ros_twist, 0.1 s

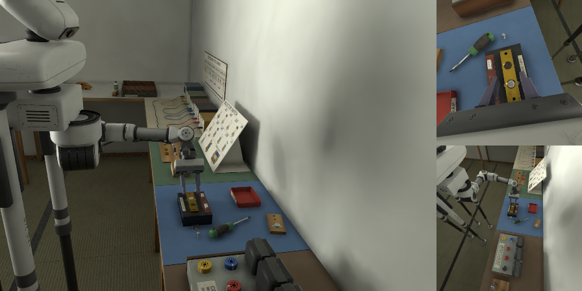R 584 185 84, 7 -64 -77, -100 -9 -1, 44. Base. Camera 491 -907 709, 16 92 -37, 99 -14 7

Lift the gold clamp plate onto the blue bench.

twist: {linear: {x: 0.004, y: -0.056, z: -0.064}, angular: {x: 0.00, y: 0.00, z: 0.00}}
gripper: {position: 0.044}
cmd_vel: {linear: {x: 0.000, y: 0.000}, angular: {z: 0.00}}
